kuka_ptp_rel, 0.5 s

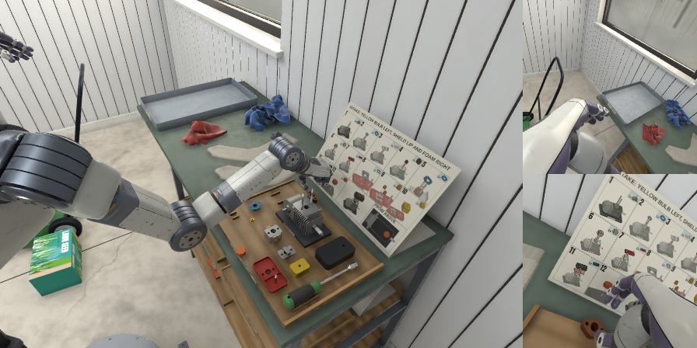R joints 28 14 40 83 -10 -67 12, 558 -615 84, 17 -4 -99, 58 -81 13, 41, tips 14 19 124, 24 75 125, 6 74 126, -10 40 66, -21 39 59. L joints 47 71 -15 121 80 -73 85, 518 273 437, 25 -72 -64, -91 -41 11, 96, tips 15 12 123, 21 -106 124, 4 -106 125, -13 -107 122, -28 -104 102. Torso joints 789. Camera -219 -630 739, 75 18 -63, 23 -97 0

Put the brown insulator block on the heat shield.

R: PTP_REL {A1 -1.58, A2 0.84, A3 0.32, A4 -1.59, A5 4.67, A6 2.41, A7 -3.71}
R: GRIP(40.5)
L: PTP_REL {A1 0.09, A2 -0.04, A3 -0.04, A4 0.05, A5 -0.04, A6 -0.08, A7 0.07}
